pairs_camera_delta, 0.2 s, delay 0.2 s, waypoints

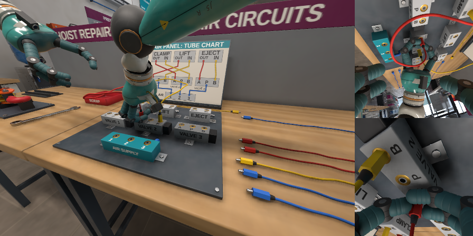R -110 -4 385, -17 58 79, -72 48 -50, 2, tips 0 -11 129, 12 0 128, -12 16 131. L -250 -120 304, 75 61 25, 32 -67 68, 66, tips 0 41 141, 12 -43 145, -12 -42 145. Base. Head 0 26. Camera 1060, 0 -90 -43

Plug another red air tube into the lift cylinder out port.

R: position x=+1 y=-13 z=-9 rotation rx=+0.0 ry=+0.0 rz=-0.1 grip=+19 thumb thumb_x=+0 thumb_y=-8 thumb_z=+0 index index_x=+0 index_y=+17 index_z=+2 middle middle_x=+0 middle_y=+4 middle_z=+0 | L: position x=+12 y=-17 z=-17 rotation rx=-0.1 ry=+0.0 rz=+0.0 grip=+6 thumb thumb_x=+0 thumb_y=+5 thumb_z=+4 index index_x=+0 index_y=-1 index_z=+2 middle middle_x=+0 middle_y=-2 middle_z=+2 | base forward=+0 left=+0 turn_left=+0.0 | head pan=-0.5 tilt=+0.0
